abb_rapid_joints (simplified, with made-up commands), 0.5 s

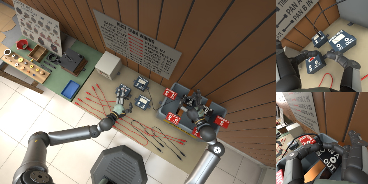R joints 33 14 -1 71 -61 -14 112, 745 -112 1032, 61 74 -30, 76 -65 -6, 5, tips 0 -14 128, 23 78 145, 0 9 131, -23 78 145. L joints 8 42 -53 107 27 -35 88, 587 183 883, 89 -13 -44, -39 -72 -58, 22, tips 0 20 129, 23 -103 129, 0 -19 130, -23 -103 129. Torso joints 822. Base. Camera 412 7 1969, 23 14 -96, 51 -86 -1
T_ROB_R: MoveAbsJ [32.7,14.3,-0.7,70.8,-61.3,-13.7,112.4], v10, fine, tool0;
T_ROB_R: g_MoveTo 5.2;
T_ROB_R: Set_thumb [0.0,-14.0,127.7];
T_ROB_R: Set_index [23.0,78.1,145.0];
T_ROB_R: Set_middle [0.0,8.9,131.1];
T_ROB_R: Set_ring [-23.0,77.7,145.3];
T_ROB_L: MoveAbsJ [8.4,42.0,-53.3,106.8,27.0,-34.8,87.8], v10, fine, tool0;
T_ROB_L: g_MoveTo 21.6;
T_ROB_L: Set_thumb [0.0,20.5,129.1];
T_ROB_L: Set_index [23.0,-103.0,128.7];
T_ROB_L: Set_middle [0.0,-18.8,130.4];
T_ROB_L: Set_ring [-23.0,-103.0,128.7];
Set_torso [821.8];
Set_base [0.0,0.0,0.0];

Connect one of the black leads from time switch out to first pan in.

T_ROB_R: MoveAbsJ [32.5,14.3,-1.0,69.5,-61.0,-13.5,111.5], v30, fine, tool0;
T_ROB_R: g_MoveTo 0.3;
T_ROB_R: Set_thumb [0.0,3.0,116.2];
T_ROB_R: Set_index [23.0,77.1,145.0];
T_ROB_R: Set_middle [0.0,-19.1,107.1];
T_ROB_R: Set_ring [-23.0,77.6,145.4];
T_ROB_L: MoveAbsJ [8.5,41.9,-53.2,106.7,26.8,-34.9,87.9], v10, fine, tool0;
T_ROB_L: Set_thumb [0.0,20.3,129.1];
T_ROB_L: Set_index [23.0,-103.2,128.4];
T_ROB_L: Set_middle [0.0,-18.9,130.3];
T_ROB_L: Set_ring [-23.0,-103.2,128.4];
Set_base [0.1,0.0,0.0];
